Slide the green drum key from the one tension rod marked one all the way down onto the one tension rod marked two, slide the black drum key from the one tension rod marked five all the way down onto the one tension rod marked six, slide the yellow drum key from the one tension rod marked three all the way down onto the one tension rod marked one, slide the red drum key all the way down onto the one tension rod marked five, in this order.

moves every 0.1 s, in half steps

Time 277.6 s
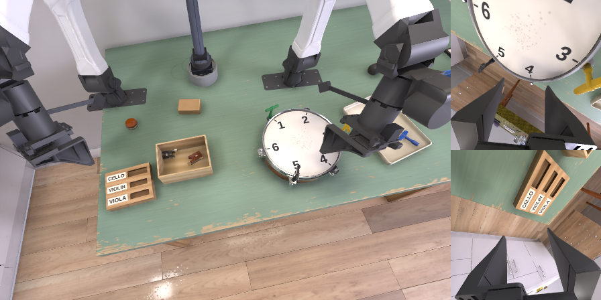C564 R408627304509587451583466455075 L560629308481587454590534526075

hold
L491498513499512498500
L478498531500532494500
L462492550499552490500
L445486570498572486500
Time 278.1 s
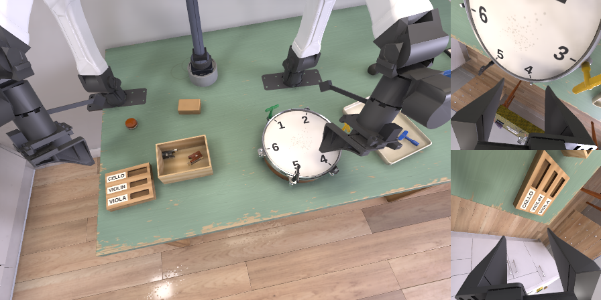C564 R408627304509587451583466455075 L559629310480587455593531520075

L434480583493586483500
L433480594491594482460
L436482597488596480460
L441488600488598480460
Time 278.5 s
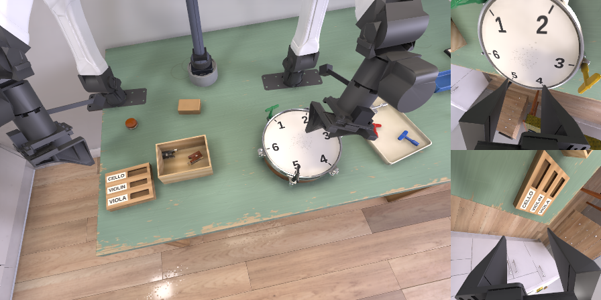C564 R408627304509587451583466455075 L550625320472587460596522482051

L443492599486600481475
L447496598486600481500
L451500597485600483500
L456500594483600484500
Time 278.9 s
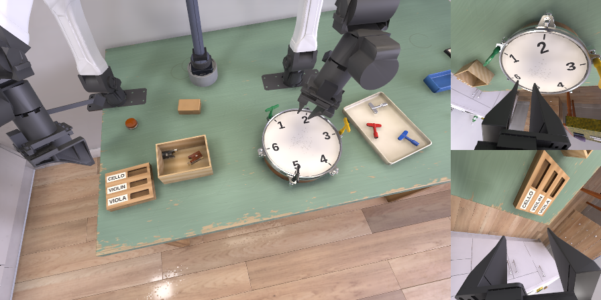C564 R408627304509587451583466455075 L542623332464587467580510441026

L462502588484594486500
L467504580482586488500
L472506568485572492500
L477506557490556494500
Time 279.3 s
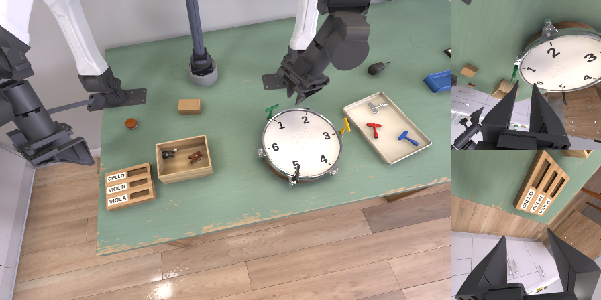C564 R408627304509587451583466455075 L537622342458587473551498414026

L482506540495538497500
L489506526
hold
hold
